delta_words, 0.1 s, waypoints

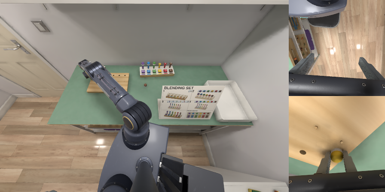R -511 745 645, -20 95 24, -78 0 -63, 29. L -350 480 -190, 0 100 0, -26 0 -97, 110. Base. Head -75 60. Camera 1589, 0 87 50, 100 0 0

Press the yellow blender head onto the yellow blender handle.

R right 1 up 11 cw 1 close 11 L right 1 near 1 tipaway 0 B500500500
